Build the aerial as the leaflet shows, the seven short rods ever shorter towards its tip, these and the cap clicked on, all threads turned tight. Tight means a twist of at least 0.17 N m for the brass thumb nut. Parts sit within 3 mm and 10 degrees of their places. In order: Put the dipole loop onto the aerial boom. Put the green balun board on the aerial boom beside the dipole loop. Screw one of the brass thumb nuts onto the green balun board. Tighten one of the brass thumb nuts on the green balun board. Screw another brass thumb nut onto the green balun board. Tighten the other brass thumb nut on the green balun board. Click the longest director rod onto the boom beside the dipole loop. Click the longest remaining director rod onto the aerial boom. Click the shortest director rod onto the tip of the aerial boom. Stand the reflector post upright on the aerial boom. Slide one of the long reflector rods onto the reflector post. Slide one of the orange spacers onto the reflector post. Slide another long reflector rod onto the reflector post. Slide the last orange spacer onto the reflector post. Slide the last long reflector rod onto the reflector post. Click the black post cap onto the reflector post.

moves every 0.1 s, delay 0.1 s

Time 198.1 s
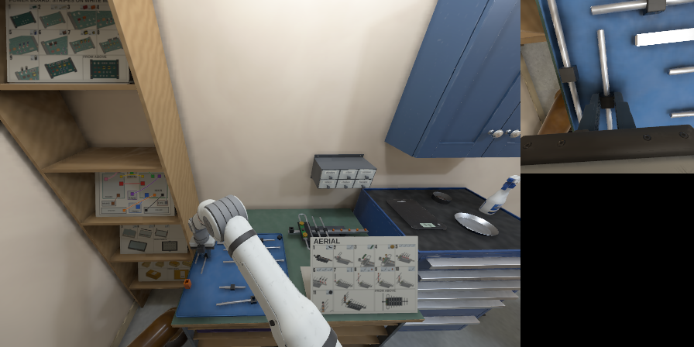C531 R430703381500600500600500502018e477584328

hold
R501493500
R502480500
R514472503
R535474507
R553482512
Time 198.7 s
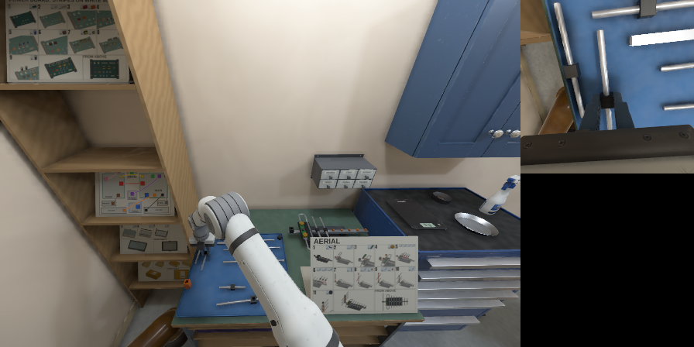C531 R432697381500600500600500502017e479579327

R563487513
R566490513
R567490513
R567490514500500499500
R566491514
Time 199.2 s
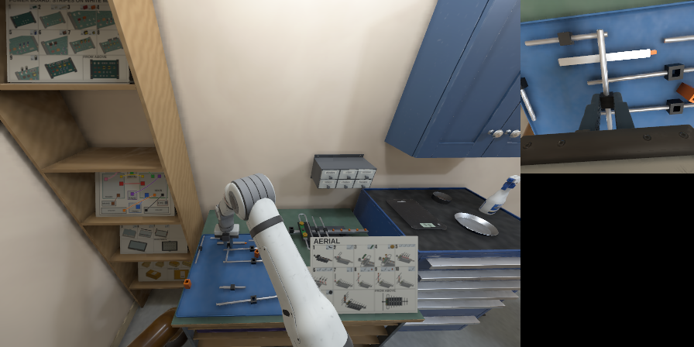C531 R466689388499600500600501502017e500565331

R566491514
R567491514
R567491514
R567490514
R567491513
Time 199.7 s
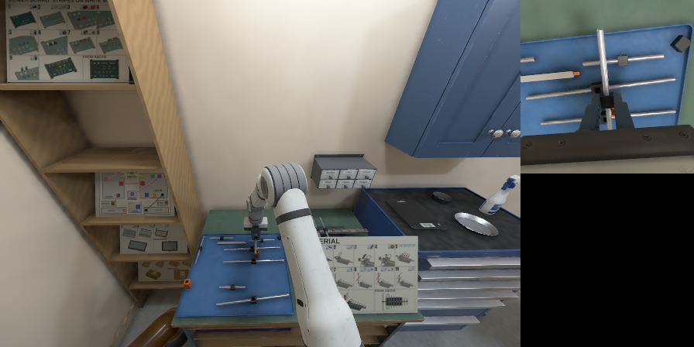C531 R499685396499600500600501502017e519560334

R567491513
R567492513
R567492513
R567493512
R567494512
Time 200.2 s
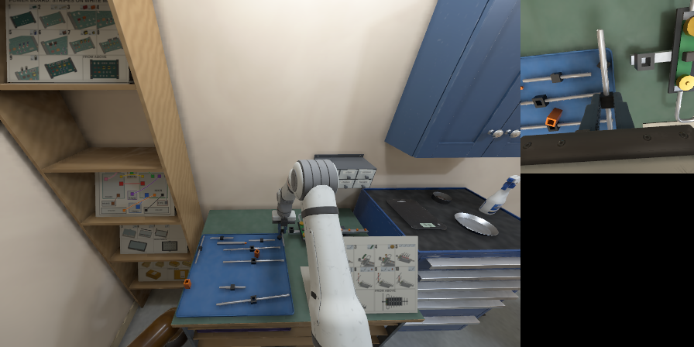C531 R533681403499600500600501502017e538559336

R567495510
R567495510
R568496509500499499500
R568496510
R568497509
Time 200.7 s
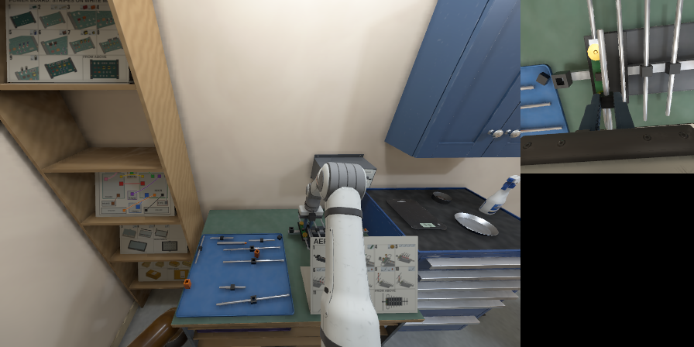C531 R567678408500600499600500503017e555564337

R568496509501500500500
R561501508
R549509507
R533518505
R517521502
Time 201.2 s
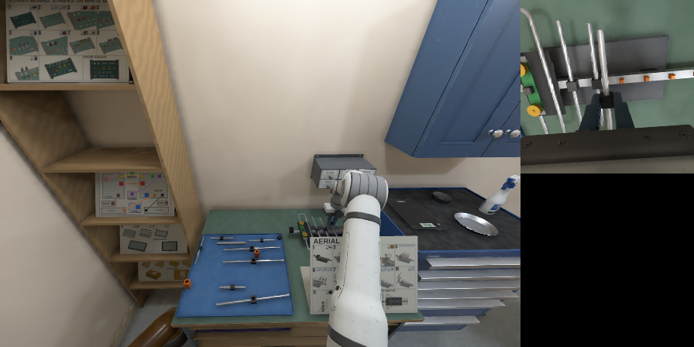C531 R597680413499600500600501503017e570574340

R506517500
R501508500
R500502500
hold
hold
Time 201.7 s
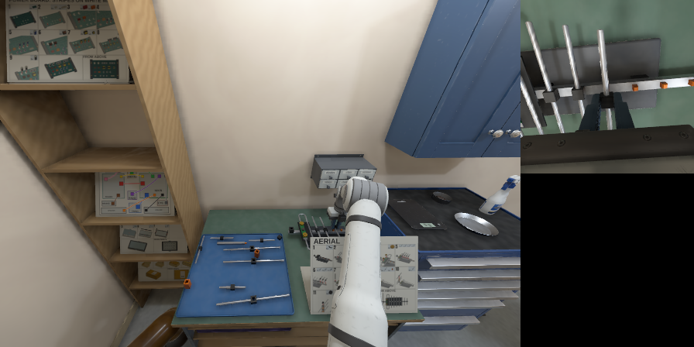C531 R600685413500600500600500503017e571577341

R500504501
R500508502
R500510503501499500500
R500509503
R500507501
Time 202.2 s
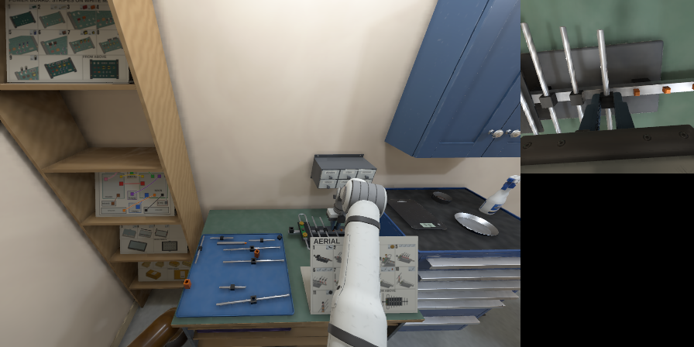C531 R600689414500600501600500504017e572580342

R500506499
R500506499
R500505499
R500503500
hold
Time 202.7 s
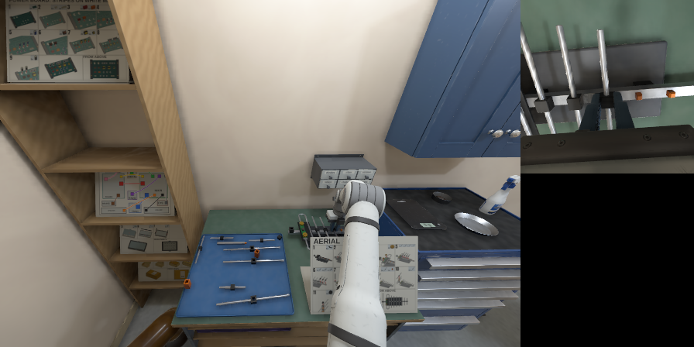C531 R600691415500600501600500504017e572581343

hold
R500506500
R500510500
R500511500
R500510500
R500505500
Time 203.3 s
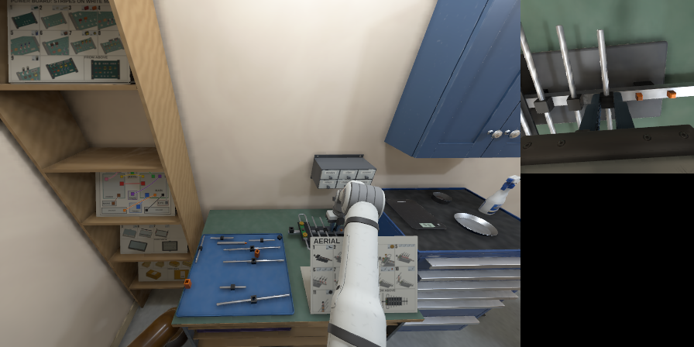C531 R600692415500600501600500504017e572581343

R500501500
R500498500
R500497500
hold
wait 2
R500497500500500500511
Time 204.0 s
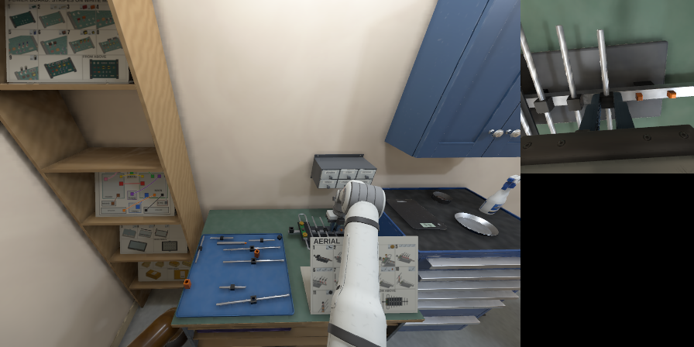C531 R600691414500600501600500504017e572581342

hold
hold
hold
R500493499
R499480499
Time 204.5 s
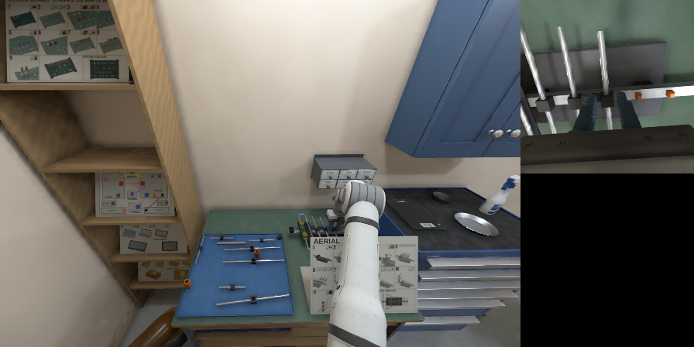C531 R600691414500600501600500504028e572581342

R492470499
R480468498
R463476496
R448489494
R438499492
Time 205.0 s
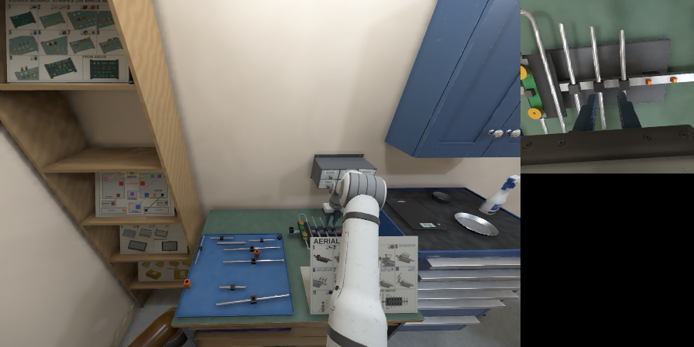C531 R590678413500600501600500504028e567571339

R434503492
R433503492
R434504492
R434504492
R434504492
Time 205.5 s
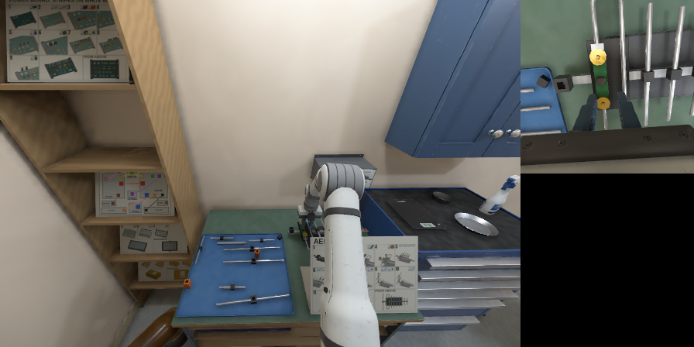C531 R553680408500600501600500504028e546562337

R434503492
R434503492
R434503493
R434504492
R434504492
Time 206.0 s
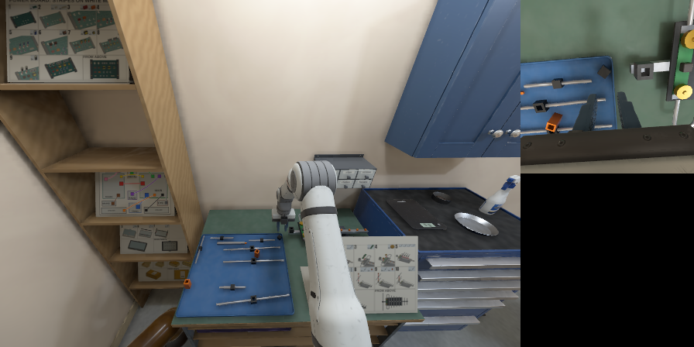C531 R523682405500600501600500504028e532560337

R434504492
R433504492
R434504492
R434504492499500500500
R434503492
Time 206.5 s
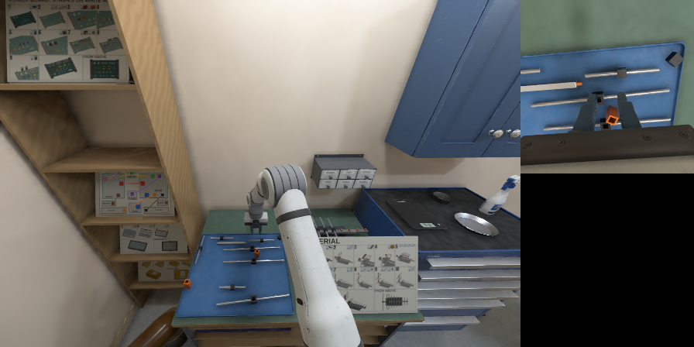C531 R490684400500600501600500504028e514562335

R434504492
R434504492
R434504492
R434504492
R434504492500499501500
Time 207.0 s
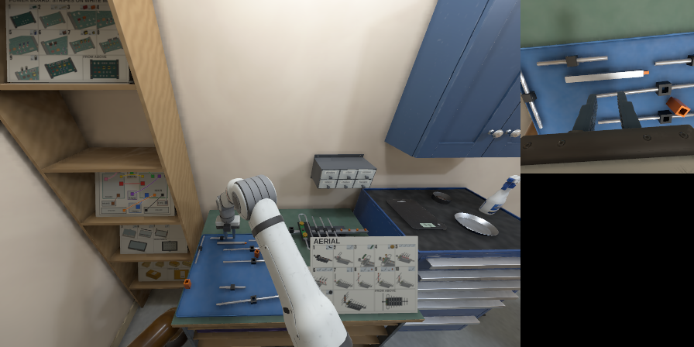C531 R453686395501600500600499504028e492572332

R434504493
R436504493
R438505492
R451507493
R471512496
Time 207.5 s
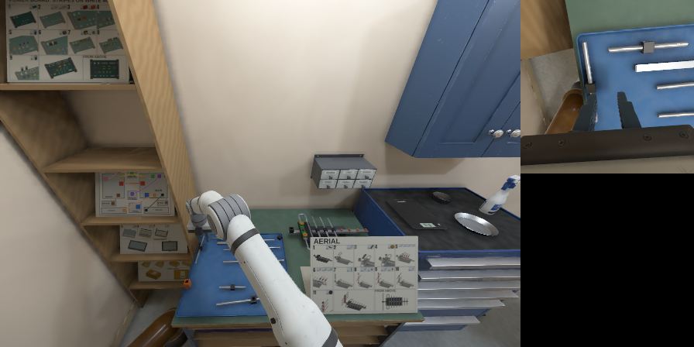C531 R424688391500600500600500504028e479584330

R489512500
R497507500
hold
hold
hold
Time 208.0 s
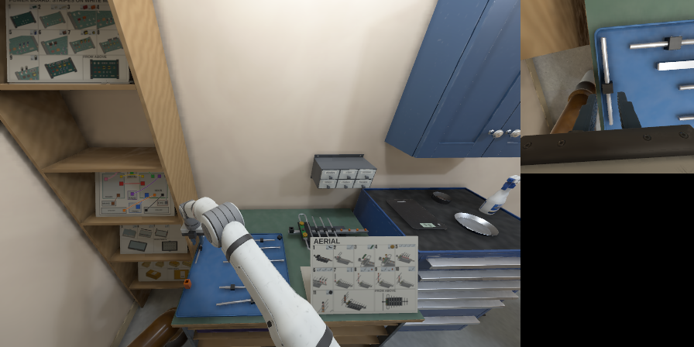C531 R419692391500600500600500504028e474591330

R501509501
R501517501
R501520500
R500515500
R500513500
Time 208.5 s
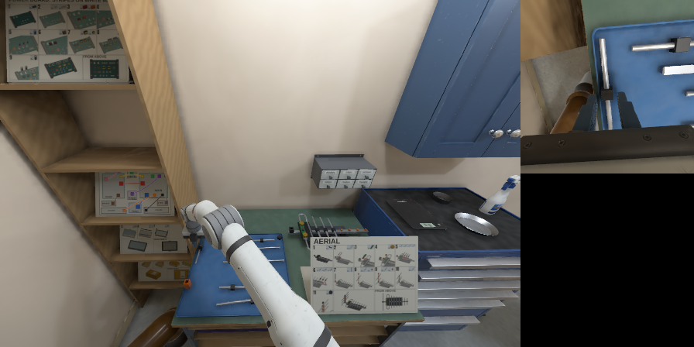C531 R419698391500600500600500504028e474594330

R500511500
R500508500
hold
hold
hold
R500499500500500500472
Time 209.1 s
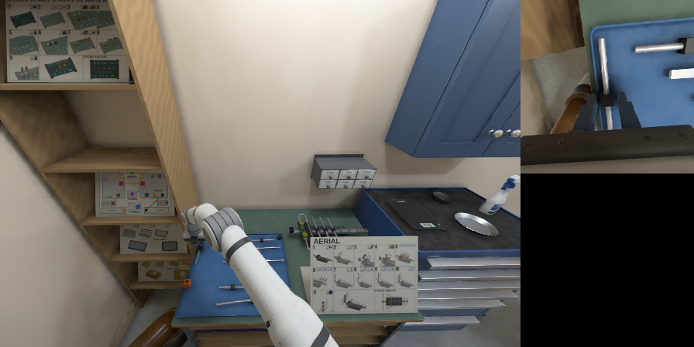C531 R419702391500600500600500504028e473597331

hold
hold
hold
R500500499
hold
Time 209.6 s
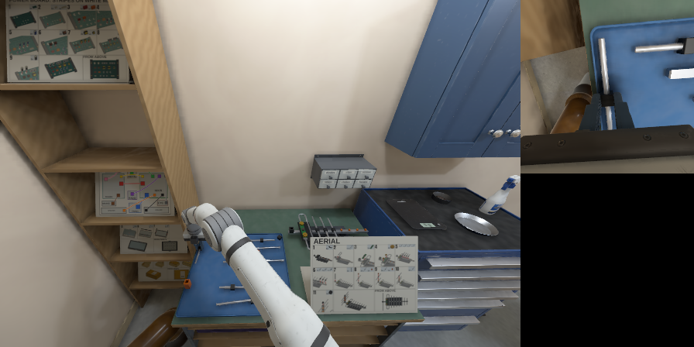C531 R419701391500600500600500504017e473597331

R501493500
R501480500
R508468502
R520464503
R538470506
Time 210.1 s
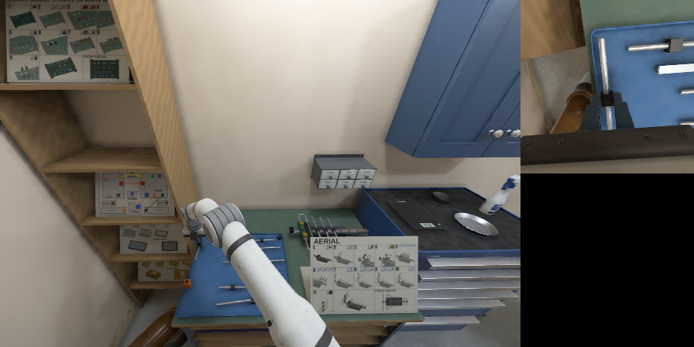C531 R423691392500600500600500504017e476588330

R553481509
R563490511
R567494512
R567494511
R567494511
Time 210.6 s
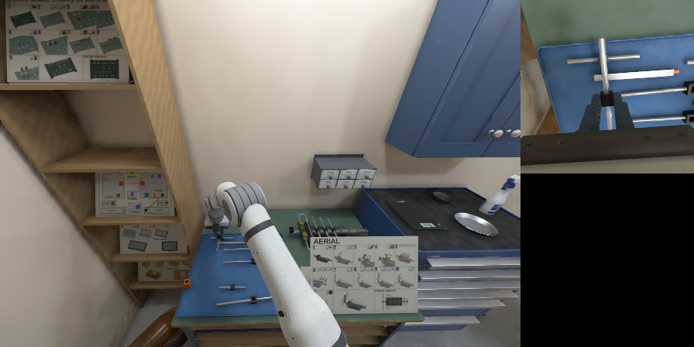C531 R450685397499600500600501505017e489575332

R567494511
R567494512500501499500
R567494511
R567494511
R567494511
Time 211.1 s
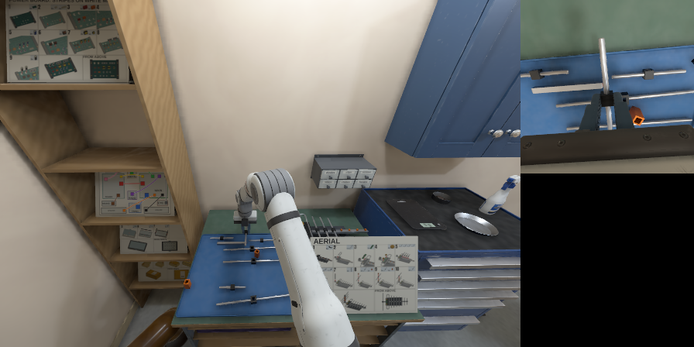C531 R487682403500600500600500504017e511565336

R567494511
R567494510
R567494510
R567494509
R567495508
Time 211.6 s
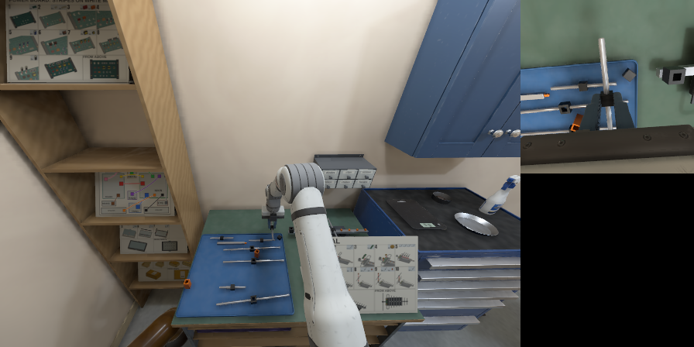C531 R517680409500600500600500504017e525562338

R567496506
R568497505
R568497504
R568497503
R568497502
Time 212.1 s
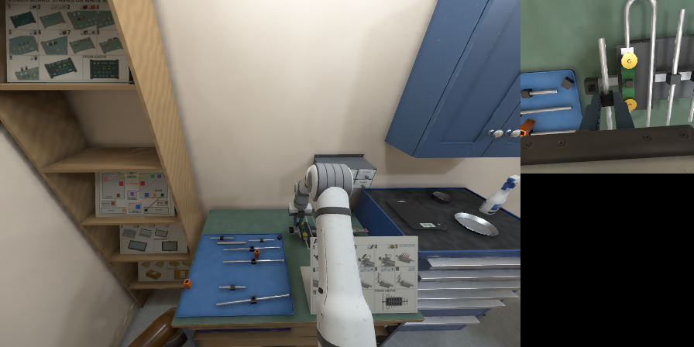C531 R551678412500600500600500504017e543563339

R568497501
R568497502
R567497501
R567497502
R568498501
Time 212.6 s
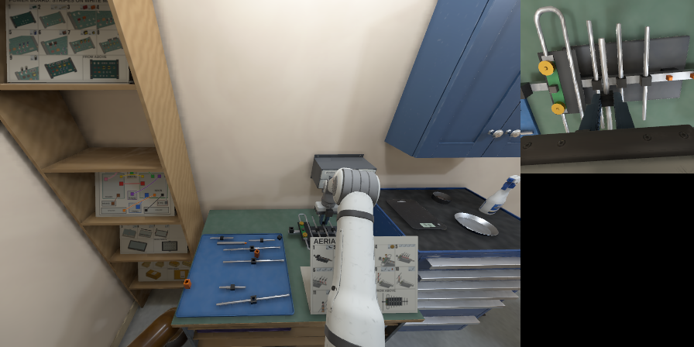C531 R586676413500600500600500504017e561568338

R562502501
R549511500
R532518500501500499500
R516521501
R506516501
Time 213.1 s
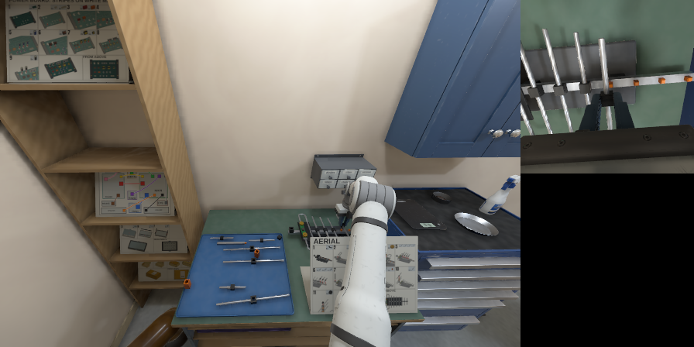C531 R611682414500600500600500504017e576580340

R501509500500500500500
hold
hold
hold
R499503501
R500507502
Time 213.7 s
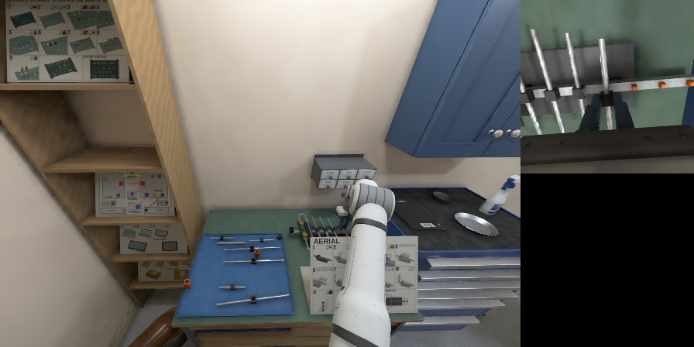C531 R611684414500600500600500504017e577581340

R500509502
R500507502
R500505501
R500506500
R500507499
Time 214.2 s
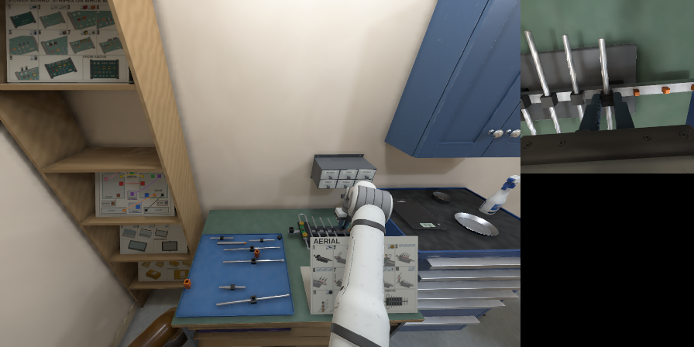C531 R611688415500600500600500504017e577584342

R500506499
hold
hold
R500506500
R500510500
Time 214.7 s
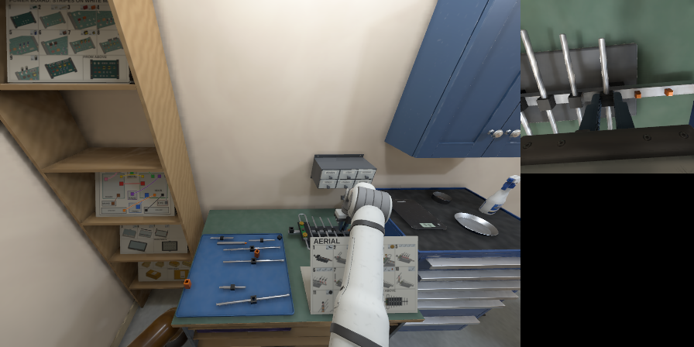C531 R611690415500600500600500504017e578585342

R500511500
R500510500
R500505499
R500500499
R500498499
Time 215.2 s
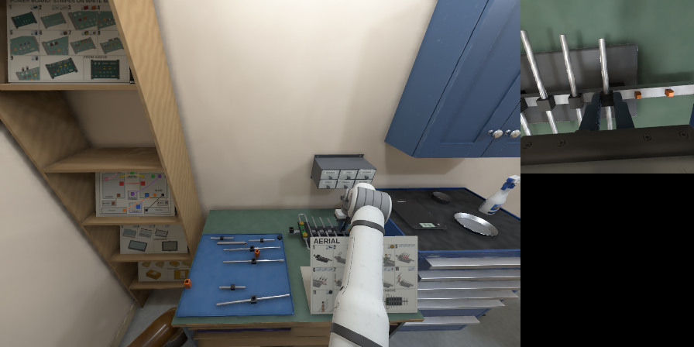C531 R611690415500600500600500504017e578585342

R500497499
R500496499
hold
hold
R500496499500500500511
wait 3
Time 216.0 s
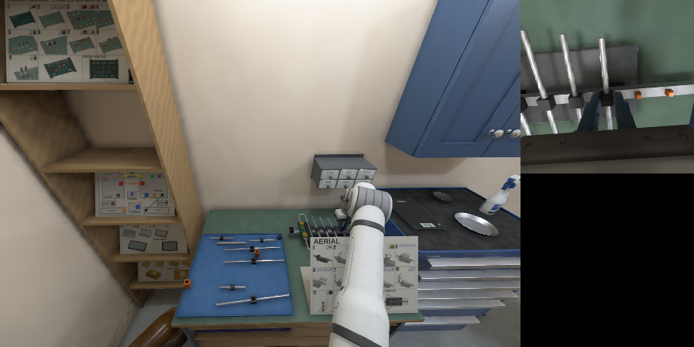C531 R611689415500600501600500504024e577585342

hold
hold
R499493500
R498480500500499500500
R485474499500494500500
